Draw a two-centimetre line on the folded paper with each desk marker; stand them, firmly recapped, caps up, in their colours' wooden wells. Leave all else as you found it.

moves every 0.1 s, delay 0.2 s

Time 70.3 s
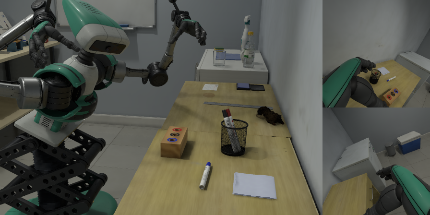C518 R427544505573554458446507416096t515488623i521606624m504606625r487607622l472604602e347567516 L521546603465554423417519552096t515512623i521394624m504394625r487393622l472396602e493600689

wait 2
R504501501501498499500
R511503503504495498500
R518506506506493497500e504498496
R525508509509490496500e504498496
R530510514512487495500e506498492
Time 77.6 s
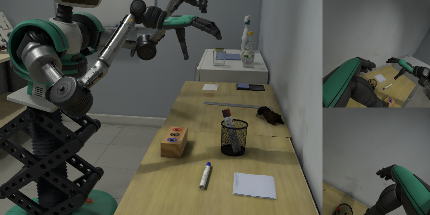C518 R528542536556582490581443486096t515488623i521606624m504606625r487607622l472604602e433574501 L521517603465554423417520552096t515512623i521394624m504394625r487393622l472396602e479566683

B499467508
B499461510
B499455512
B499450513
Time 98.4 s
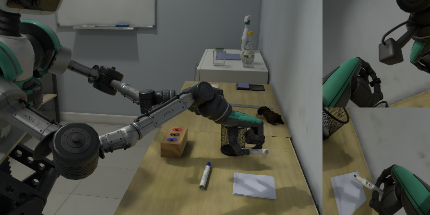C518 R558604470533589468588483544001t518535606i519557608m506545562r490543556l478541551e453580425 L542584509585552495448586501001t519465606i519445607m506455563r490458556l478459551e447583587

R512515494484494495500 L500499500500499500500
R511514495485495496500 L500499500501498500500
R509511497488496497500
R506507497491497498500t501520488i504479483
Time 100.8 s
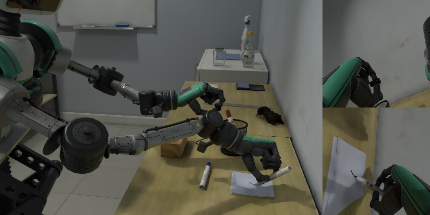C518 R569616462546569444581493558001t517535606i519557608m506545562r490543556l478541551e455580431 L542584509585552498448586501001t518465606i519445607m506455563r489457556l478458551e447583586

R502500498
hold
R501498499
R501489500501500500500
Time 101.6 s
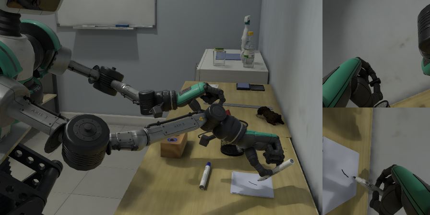C518 R571608462544572447583491556001t518535606i519557608m506545562r490543556l478541551e457577432 L542584509585552498448586501001t518465606i519445607m506455563r489457556l478458551e448583586

R505466509516506504500
R500470509516506504500 L499500500
R496473511517507504500
R491478512517507504500
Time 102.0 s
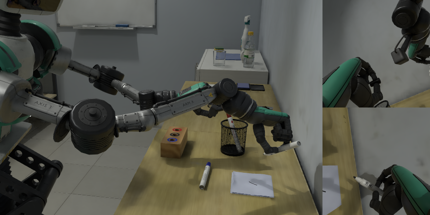C518 R573595466536585461588484545001t518535606i519557608m506545562r490543556l478541551e460570435 L542584509585552498448586501001t518465606i519445607m506455563r489457556l478458551e448582586

R486482513516506504500 L500500500500499500500
R481487514516506504500
R476490515516507504500
R471494517516507504500
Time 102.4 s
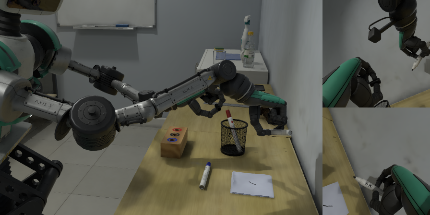C518 R567587472528594481592479532001t518535606i519557608m506545562r490543556l478541551e460570434 L542585509585552499448585501001t518465606i519445607m506455563r489457556l478458551e448582586

R466499518516506505500
R463503519516506505500 L499500499
R464505518514506504500e487520488
R470506514511504503500
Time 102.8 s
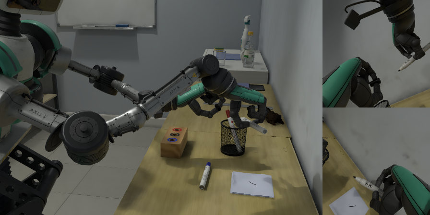C518 R553587481521598502596479518001t518535606i519557608m506545562r490543556l478541551e455578429 L542585509585552499448586501001t518465606i519445607m506455563r489457556l478458551e448582586

R478506511507502503500
R489503506504501502500
R497501502
hold
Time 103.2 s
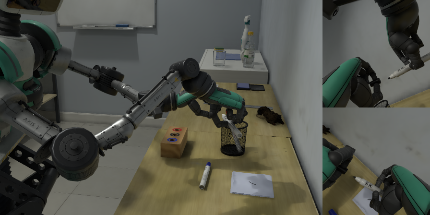C518 R543589486518597513597480511001t518535606i519557608m506545562r490543556l478541551e452584426 L542585509585552499448585501001t518465606i519445607m506455563r489457556l478458551e448583586

hold
R498499504504501501500
R497500507509502502500
R497500509510502502500
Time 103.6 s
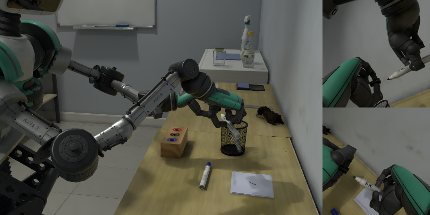C518 R543589487518597515598481510001t518535606i519557608m506545562r490543556l478541551e451584426 L542585509585552499448585501001t518465606i519445607m506455563r489457556l478458551e448582586

R497500509508502502500
R497499510
R497498511
R497497513
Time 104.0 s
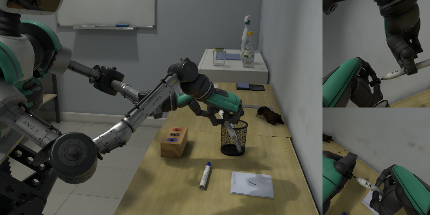C518 R541589491515595526598483506001t518535606i519557608m506545562r490543556l478541551e451586428 L542585509585552499448585501001t518465606i519445607m506455563r489457556l478458551e448582586

R497497513
R497497512
R497497512t504519490i505479482
R497497515
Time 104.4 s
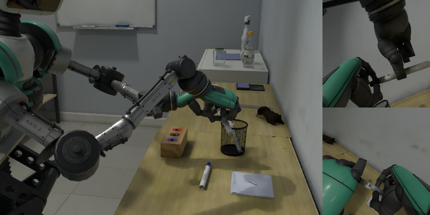C518 R540588496516595525598482506001t517535606i519557608m506545562r490543556l478541551e452586431 L542585509586552499448586501000t517465606i519445607m506455563r489457556l478458551e448582586

R496497516
R497497513 L498501495500501501500
R497497509 L498501493t507480489
R499498501t504521487i505480485 Lt507479487i505520486
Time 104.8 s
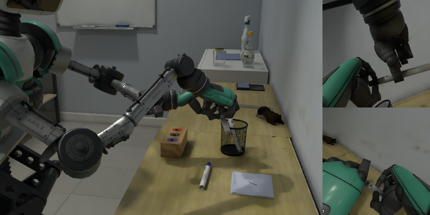C518 R540588499515596525598483505001t517535606i518557608m506545562r490543556l478541551e452586433 L542584511585552500448585500000t513464605i519444607m506455563r489457556l478458551e448582587

R500499494
R501501489
R502502487
R502501490
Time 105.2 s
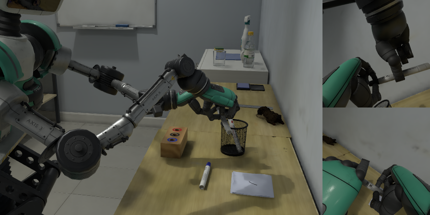C518 R540588496515595526598482506001t517535606i518557608m506545562r490543556l478541551e452586431 L542584509585553499447585501000t516465605i519444607m506455563r489457556l478458551e448582586

hold
hold
hold
R500500500t502517490i504482488 Lt502481488i504517488
R500499502t501512494i503487492 L500499503t501484490i503515490
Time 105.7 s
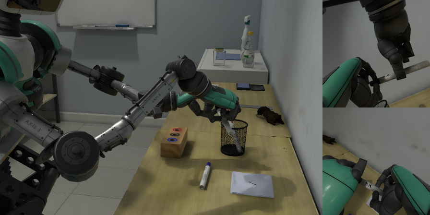C518 R541588495516595526598482506001t518535606i518557608m506545562r490543556l478541551e451586430 L542585508585553499447585501000t517465606i519445607m506455563r489457556l478458551e448582585

Rt500504498i501495498 Lt501485491i503514491
Rt500499500i500501500 Lt502487493i503513492
R500500499 Lt502488493
Rt500498500i500501499 Lt502488494i503512493
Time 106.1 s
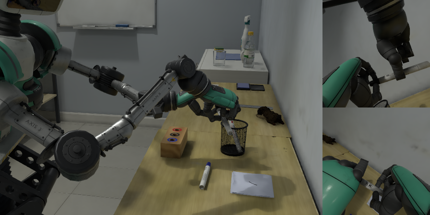C518 R541588496516595526598482506002t517534606i518557609m506545562r490543556l478541551e452586431 L542585508585552499448585501001t516465606i519444608m506455563r489457556l478458551e448582586

Rt500498499i500501499 Lt502489494
Rt500495499i499506499m500499502r500499501l500499501 Lt501489494
Rt500494500i499507499m500499505r500499502
Rt500497501i500504500m500499506r500498506l501498505 Li502511493
